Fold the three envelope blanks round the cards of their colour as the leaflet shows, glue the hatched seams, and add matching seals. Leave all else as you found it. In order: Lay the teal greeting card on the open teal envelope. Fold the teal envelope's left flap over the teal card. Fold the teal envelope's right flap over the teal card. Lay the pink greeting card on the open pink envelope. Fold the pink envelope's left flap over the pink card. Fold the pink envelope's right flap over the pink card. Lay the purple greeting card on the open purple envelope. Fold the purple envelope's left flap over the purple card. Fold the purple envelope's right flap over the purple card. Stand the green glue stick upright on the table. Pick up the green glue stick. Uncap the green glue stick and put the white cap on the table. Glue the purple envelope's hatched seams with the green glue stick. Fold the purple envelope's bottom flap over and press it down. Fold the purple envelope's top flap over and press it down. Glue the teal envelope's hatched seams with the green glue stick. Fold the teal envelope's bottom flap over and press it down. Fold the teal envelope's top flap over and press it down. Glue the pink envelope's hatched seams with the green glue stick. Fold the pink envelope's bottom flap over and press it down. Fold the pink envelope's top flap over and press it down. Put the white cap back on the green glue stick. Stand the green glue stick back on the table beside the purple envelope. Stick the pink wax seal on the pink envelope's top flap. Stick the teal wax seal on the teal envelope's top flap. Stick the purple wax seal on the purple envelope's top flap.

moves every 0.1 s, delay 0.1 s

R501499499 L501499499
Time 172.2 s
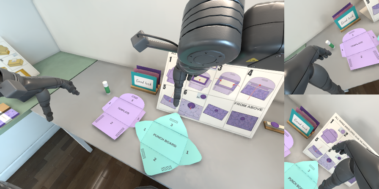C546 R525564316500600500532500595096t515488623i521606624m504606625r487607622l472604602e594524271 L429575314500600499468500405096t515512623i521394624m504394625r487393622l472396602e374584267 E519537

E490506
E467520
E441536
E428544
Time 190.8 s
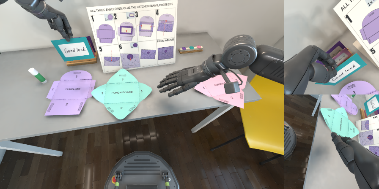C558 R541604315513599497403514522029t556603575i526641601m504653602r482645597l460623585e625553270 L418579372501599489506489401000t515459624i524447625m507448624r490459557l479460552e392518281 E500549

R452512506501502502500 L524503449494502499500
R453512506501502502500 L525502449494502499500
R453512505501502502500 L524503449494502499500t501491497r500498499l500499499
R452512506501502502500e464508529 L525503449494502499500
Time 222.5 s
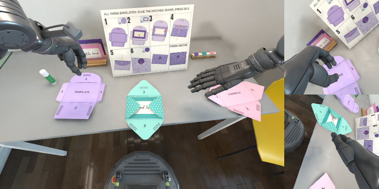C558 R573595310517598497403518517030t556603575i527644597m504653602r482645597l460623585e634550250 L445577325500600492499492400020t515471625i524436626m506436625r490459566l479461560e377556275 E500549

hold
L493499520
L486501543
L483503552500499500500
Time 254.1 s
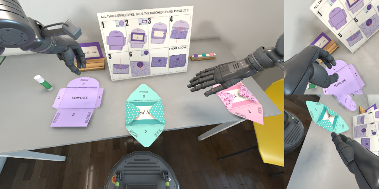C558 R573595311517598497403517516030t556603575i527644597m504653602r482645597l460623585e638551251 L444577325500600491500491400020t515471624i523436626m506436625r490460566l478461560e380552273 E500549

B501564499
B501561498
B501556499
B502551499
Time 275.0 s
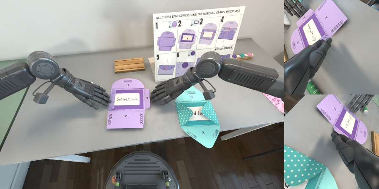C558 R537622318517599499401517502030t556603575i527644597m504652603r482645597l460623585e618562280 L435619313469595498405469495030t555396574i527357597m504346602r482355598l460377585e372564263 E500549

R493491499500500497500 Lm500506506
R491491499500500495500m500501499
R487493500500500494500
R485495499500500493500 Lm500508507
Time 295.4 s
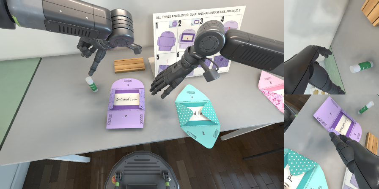C558 R536601318534594499406534502035t567597577i526642599m504651603r482645597l460623585e611551287 L447583338437571467542496409096t515512623i524394624m506394625r490460566l479461560e423515297 E500549

Rt475399536i496489507m500482504r505488506l507501499
Rt434401512m500489501r504492503l507501499
Rt442436497l505501499
Rt463467488m500497499r501498501
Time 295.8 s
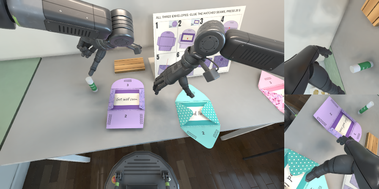C558 R536601318534594499406534502096t539483617i521630607m504633608r487633604l468623586e611551287 L447583338437571467542496409096t515512623i524394624m506394625r490460566l479461560e423515297 E500549

Rt491489493m500497500
Rt495496496r500498501l501501499
R500498500499502501500t495499498 L499498498501500498500t500491501i500509501m500504500
R500495503495507503500t497500499 L496497495503501492500t500486501i500514501m500510500
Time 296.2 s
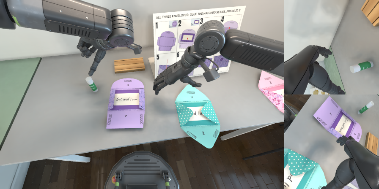C558 R536601318534594498406534502096t517464607i521630607m504631608r488631605l469625583e611551287 L447583338437571467542496409096t515512623i524394624m506394625r490460566l479461560e423515297 E500549

R501493505491512506500 L494497493506502487500t500484501i500515501m500512500
R501493506490515507500 L493497491507502485500t500487500i500513500m500512500
R501493506490515507500 L494496491507502485500t500486500i500513500m500512500
R501493506490515507500 L494496492507502485500t500486500i500512500m500512500
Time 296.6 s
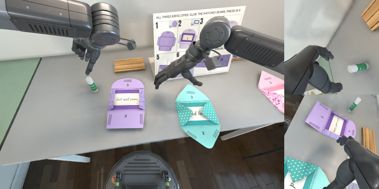C558 R536599320524595481405527515096t515464606i521630607m504631608r488631605l469625583e613552286 L445583335451584475539496408069t515494624i524413625m506408625r490460566l479461560e413514293 E500549

R502493506489515507500 L494497492507502485500t500494500i500505500m500512500
R502493506489515507500 L494497491507502484500t500496500i500505500m500511500
R502493505490515507500 L494497491507502484500t500498500m500505500e467506477
R502494505490515507500 L493498491507501485500t500497500m500504500
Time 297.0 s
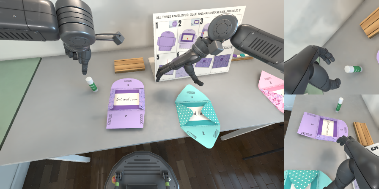C558 R536596322507592463408521533096t515464606i521630607m504631608r488631605l469625583e614554284 L444582333471595486535497406047t515484624i524422625m506423625r490460566l479461560e398516285 E500549

R502494505490515507500 L493499492507501485500t500497500l500500499
R502494505489515506500 L494504493507502485500t500501500m500501500l500500499
R502493506489515507500 L494512497506502486500t500498500i500501500m500501500
R502494505490515507500 L495527503504501490500t500499500m499500500l500500501
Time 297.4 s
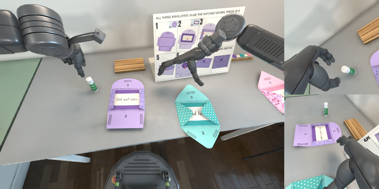C558 R537594324488585449415518550096t515464606i521630607m504631608r488631605l469625583e616556282 L442584331492600497532500405043t515482624i524424625m506425625r490460566l479461559e384521275 E500549

R503495505490515507500e507502492 L496533506502501495500t500499500m499500500l500500501
R503495505490515507500e507501492 L498522504501501498500m500499500
R503494504490515507500e507501492 Lm501500500
R503494503490515507500
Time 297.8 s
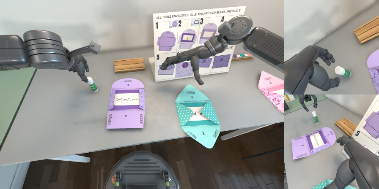C558 R537591326467574442426518565096t515464606i521630607m504631608r488631605l469625583e619557279 L441594333500600500531500405042t515481624i523425625m506424625r490460566l479461560e380529272 E500549

R503494504490514507500
R503494504490514507500
R502495504489515507500 L500499500
R502494503489515507500
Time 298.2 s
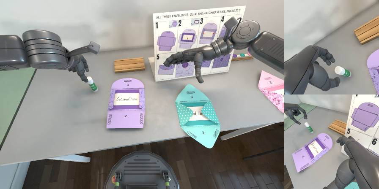C558 R537588328447561441440522577096t515464606i521630607m504631608r488631605l469625583e622558275 L441594333500600500531500405042t515481624i523425625m507425625r490460566l479461560e379529272 E500549

R502494503490515507500
R502494503490515507500
R502495502490515507500
R502495502489515507500
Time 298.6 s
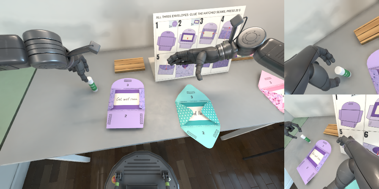C558 R538586330429545446455530584096t515464606i521630607m504631608r488631605l469625583e625559270 L441594333500600500531500405042t515481624i523425625m507425625r490460566l479461560e379529272 E500549

R502495502490515507500
R501494503490515507500
R501494502490515507500
R501495502490514507500
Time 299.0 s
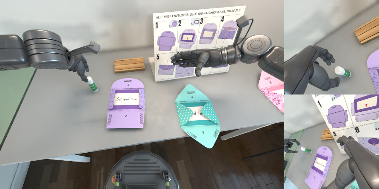C558 R538583332414529458471539587096t515464606i521630607m504631608r488631605l469625583e628559265 L441594333500600500531500405042t515481624i523425625m507425625r490460566l479461560e379529272 E500549

R502495502490515507500e505494490
R501494502489515507500
R501493502489515507500
R500495501490515507500
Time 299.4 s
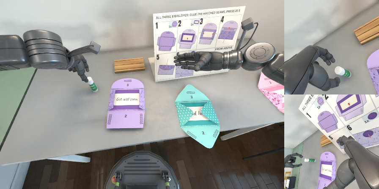C558 R538581334404514476486551585096t515464606i521630607m504631608r488631605l469625583e631557260 L441594333500600500531500405042t515481624i523425625m507425625r490460566l479461560e379529273 E500549

R500494501490515507500
R500494501490515507500
R500494501491513506500
R500496500495507504500
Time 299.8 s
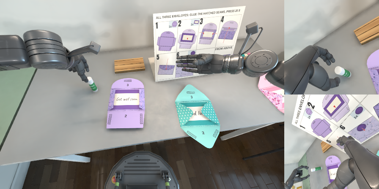C558 R538578336400502496498563578096t515464606i521630607m504631608r488631605l469625583e632556255 L441594333500600500531500405042t515481624i523425625m507425625r490460566l479461560e379529273 E500549

R500498500
R500499500500500500500
hold
hold
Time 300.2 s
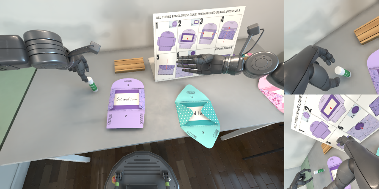C558 R538578337400499500500565576096t515464606i521630607m504631608r488631605l469625583e633555254 L441594333500600500531500405042t515481624i523425625m507425625r490460566l479461560e379529273 E500549

hold
hold
R499499499
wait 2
R499499499t501500502i501497504m500497504r498497503l496499501
Rt506509510i501494506m499495507r497495507l495494507
Rt504518514i501491507m499489507
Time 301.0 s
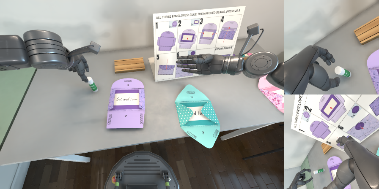C558 R538578337400500500500565576096t516464608i522628609m504629610r487630606l467624584e633555255 L441594333500600500531500405042t515481624i523425625m507425625r490460566l479461560e379529273 E500549

Rt497521513i501484508m499485506r498499503
Rt493526509i500483507m500484505r499504499
Rt495525506i500483506m500486505r499506497
Ri500486505m500488505r500505497
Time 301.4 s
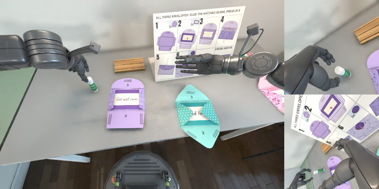C558 R538578337400500500500565576096t514490623i522610618m503612618r484630610l464619590e633555255 L441594333500600500531500405042t515481624i523425625m507425625r490460566l479461560e379529273 E500549

Rt500508501i500488504m500488504r500505497
Ri499488503m500488503
Rt500498500i499487503m500487503
Rt500499500i499487502m500487502
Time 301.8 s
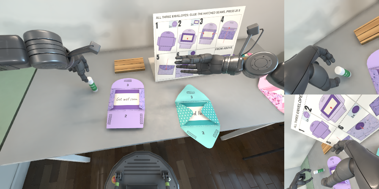C558 R538578337400500500500565576078t513503625i522594623m504597623r484636606l464619590e633555255 L441594333500600500531500405042t515481624i523425625m507425625r490460566l479461560e379529273 E500549

Rt500502500i499488502m500487502
Rt500505500i500490501m500487501 L500501499
Rt501508499 L500512502e502501504
Rt502510499i500497500 L500523504500499499500
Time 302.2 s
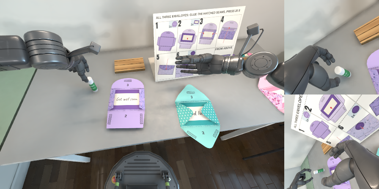C558 R538578337400500500500565576060t513506626i521580626m504581626r484636606l464619590e633555255 L441595333500600500531500405042t515481624i523425625m507425625r490460566l479461560e379529273 E500549

Rt502509499 L500523503
L499517501
L499508499501500500500
hold
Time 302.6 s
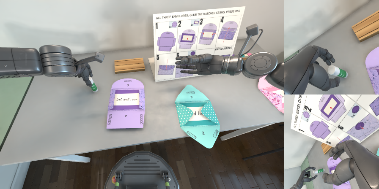C558 R538578337400500500500565576048t515516625i521578626m504578626r484636606l464619590e633555255 L441604334500600500532500405042t515481624i523425625m507425625r490460566l479461560e381533275 E500549

L500499499
hold
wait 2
Lt500495500i500504500m500505500
hold
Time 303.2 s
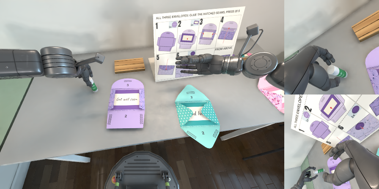C558 R538578337400500500500565576047t515516624i521578626m504578626r484636606l464619590e633555255 L441604335500600500532500405042t515481624i523425625m507425625r490460566l479461560e380533276 E500549

Li500504500m500505500
Lt500496500i500504500m500505500
Lt500496500i500504500m500505500
Lt500496500i500504500m500505500
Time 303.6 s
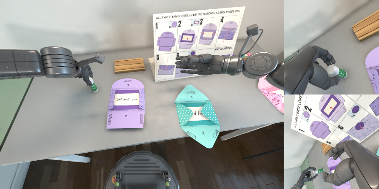C558 R538578337400500500500565576047t515516624i521578626m504578626r484636606l464619590e633555255 L441604335500600500532500405031t515477624i523430625m507431625r490460566l479461560e380533276 E500549

Lt500496500i500504500m500505500
Lt500496500i500504500m500505500
Lt500496500i500504500m500505500
Lt499501500i500505500m500500499
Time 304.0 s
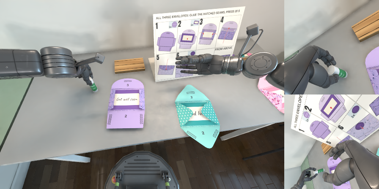C558 R538578337400500500500565576047t515516624i521578626m504578626r484636606l464619590e633555255 L441604335500600500532500405022t516473625i523435625m507436626r490460566l479461560e380533276 E500549

Li500505500
Li500505500
Li500505500
Lt501493499i500501500m500502500l500500499
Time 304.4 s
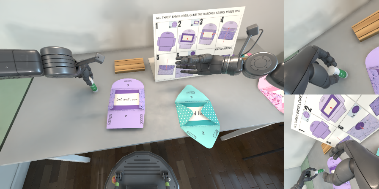C558 R538578337400500500500565576047t515516624i521578626m504578626r484636606l464619590e633555255 L441604335500600500532500405021t515474625i524440626m507436625r490460566l479461560e380533276 E500549

Lt501487497i499502498m499504499r500499498l501500497
Li499502498r500500497
Li499505498m500504498r500500497
Lt501489497i499507498m500506498r500500497l501500497
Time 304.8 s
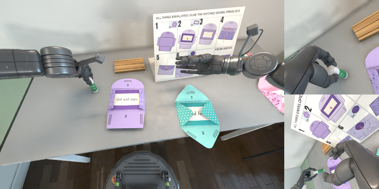C558 R538578337400500500500565576047t515516624i521578626m504578626r484636606l464619590e633555255 L441604335500600500532500405018t515471624i524439625m506436625r490460564l479461558e380533276 E500549

Lt501487497i499508498r500500497
Lm500507498r500500497
Lr500500497l500500498
R492499499 L501487497l500500498
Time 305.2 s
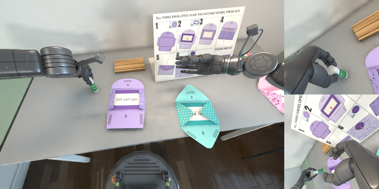C558 R538578337400500500500565576047t515516624i521578626m504578626r484636606l464619590e633555255 L441604335500600500532500405017t515471624i524440625m506437625r490460560l479461555e380533276 E500549

R480499499 L502465494500500498500t501486496r500499497l500499498
R471498499 L507456493499499494500e495485487
R467498498 L513466495497498487500m499507497l500499499e498488490
R474499499 L518479499496497483500t502484495i498508497m499508496r499499499l500499499
